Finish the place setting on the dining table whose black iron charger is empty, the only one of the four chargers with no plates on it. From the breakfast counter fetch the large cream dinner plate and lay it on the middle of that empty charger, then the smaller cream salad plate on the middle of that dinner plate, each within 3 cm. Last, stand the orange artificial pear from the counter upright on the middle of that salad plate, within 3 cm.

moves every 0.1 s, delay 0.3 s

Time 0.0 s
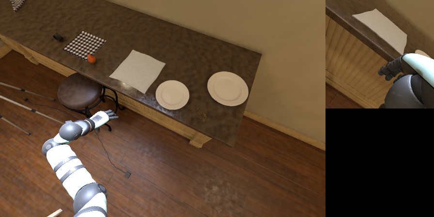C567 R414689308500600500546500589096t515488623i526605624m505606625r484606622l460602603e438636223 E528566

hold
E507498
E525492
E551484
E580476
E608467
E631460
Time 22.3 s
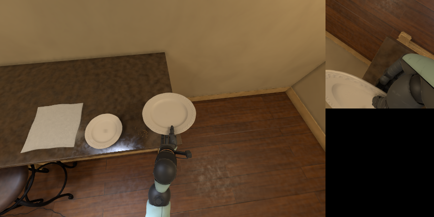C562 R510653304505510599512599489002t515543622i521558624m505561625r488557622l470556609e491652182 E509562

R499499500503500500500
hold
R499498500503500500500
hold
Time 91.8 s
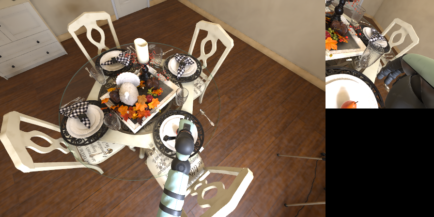C562 R524684312503599510525490596084t515497624i525596626m505596626r485596622l462595607e497649202 E509562

done
